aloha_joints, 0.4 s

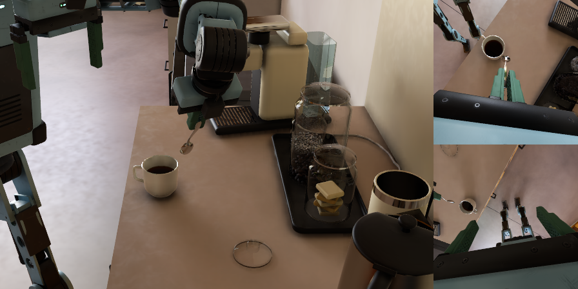R joints 118 7 -76 76 -75 110 -106, 434 6 363, 0 0 -100, 0 -100 0, 110. L joints 111 23 -105 62 112 -115 16, 492 236 207, -46 20 -86, 39 92 0, 7. Torso joints 508. Camera 1152 -428 707, -58 64 -51, 73 68 2
[1.939, 0.407, -1.838, 1.090, 1.953, -2.000, 0.275, 0.07, 2.057, 0.117, -1.320, 1.331, -1.318, 1.919, -1.843, 1.00, 0.508]

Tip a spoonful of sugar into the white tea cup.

[2.007, 0.391, -1.927, 1.087, 1.989, -2.007, 0.174, 0.00, 2.066, 0.117, -1.317, 1.334, -1.316, 1.921, -1.839, 1.00, 0.508]
